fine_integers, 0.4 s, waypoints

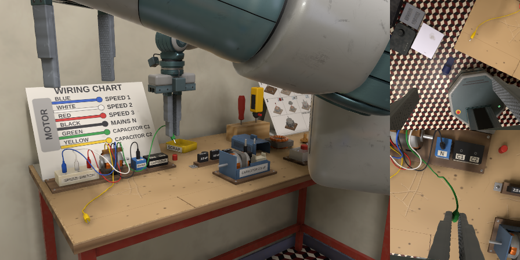R 525 -243 950, 2 -3 -100, -53 -85 1, 12. L 500 147 1133, 0 0 -100, 0 -100 0, 128. Base. Camera 100 611 1174, 37 -90 -22, -92 -38 0
52489,-24268,95024,29969,-8612,500,1162,50030,14707,113283,-31402,-20,28,12800,0,0,0

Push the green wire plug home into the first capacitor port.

59700,-28489,93946,27602,-8209,7823,0,50038,14690,113288,-31408,-21,11,12800,-6,12,2
